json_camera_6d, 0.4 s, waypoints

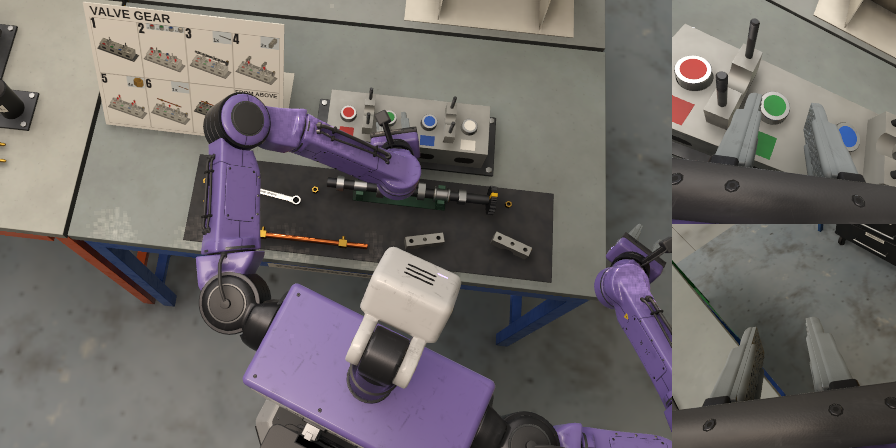R 637 31 1393, 55 -41 73, 75 63 -21, 39. L 121 -219 1454, 1 -61 79, 99 -12 -11, 39. Base. Camera 1448, 0 -31 -95
{"right": {"position": [0.637, 0.031, 1.393], "rotation": [0.381, -0.660, -0.648, 0.746, 0.633, -0.206], "gripper": 0.039}, "left": {"position": [0.121, -0.219, 1.454], "rotation": [-0.166, -0.781, -0.603, 0.986, -0.124, -0.112], "gripper": 0.039}, "base": [0.000, 0.000, 0.000]}

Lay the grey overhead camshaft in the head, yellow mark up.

{"right": {"position": [0.637, 0.031, 1.394], "rotation": [0.381, -0.660, -0.648, 0.746, 0.633, -0.206], "gripper": 0.039}, "left": {"position": [0.141, -0.110, 1.440], "rotation": [-0.852, -0.436, -0.290, 0.517, -0.614, -0.597], "gripper": 0.039}, "base": [0.000, 0.000, 0.000]}
